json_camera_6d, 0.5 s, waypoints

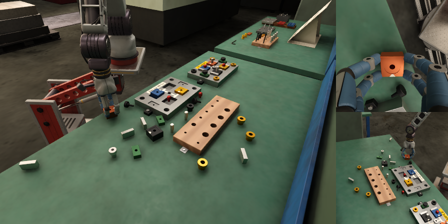R -230 -11 783, -1 79 62, -49 -54 68, 37, tips 18 -26 146, 18 27 146, -18 27 146, -18 -26 146. Base. Camera 503, 2 -79 -61
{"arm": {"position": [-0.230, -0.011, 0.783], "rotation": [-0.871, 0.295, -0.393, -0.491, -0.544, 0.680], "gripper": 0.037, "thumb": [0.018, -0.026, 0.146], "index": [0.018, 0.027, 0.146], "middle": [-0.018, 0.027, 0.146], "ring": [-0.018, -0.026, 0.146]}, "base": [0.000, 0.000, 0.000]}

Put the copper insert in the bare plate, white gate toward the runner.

{"arm": {"position": [-0.208, -0.054, 0.771], "rotation": [-0.756, 0.391, -0.525, -0.655, -0.476, 0.587], "gripper": 0.022, "thumb": [0.019, -0.001, 0.136], "index": [0.018, -0.008, 0.130], "middle": [-0.018, -0.008, 0.130], "ring": [-0.018, 0.007, 0.131]}, "base": [0.000, 0.000, 0.000]}
